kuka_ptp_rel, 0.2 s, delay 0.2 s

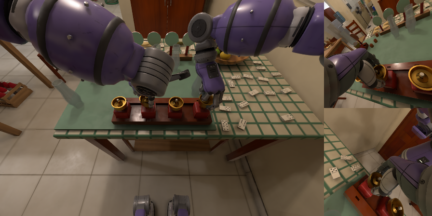R joints 126 31 -107 87 118 -107 -144, 449 -164 138, -1 0 -100, -94 -33 0, 46, tips 15 17 124, 23 79 125, 6 77 125, -10 43 56. L joints 137 21 -115 125 65 -91 135, 453 56 138, 0 0 -100, -87 -50 0, 46, tips 15 -15 124, 24 -75 125, 6 -75 126, -10 -43 56. Torso joints 374. Base. Head 0 56. Camera 175 0 481, 57 0 -83, 0 -100 0

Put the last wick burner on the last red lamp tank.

R: PTP_REL {A1 -0.91, A2 -0.62, A3 -0.18, A4 -0.79, A5 -0.57, A6 0.45, A7 0.41}
R: GRIP(30.6)
L: PTP_REL {A1 -1.01, A2 -0.18, A3 -0.62, A4 0.12, A5 -1.48, A6 0.13, A7 1.01}
L: GRIP(30.7)
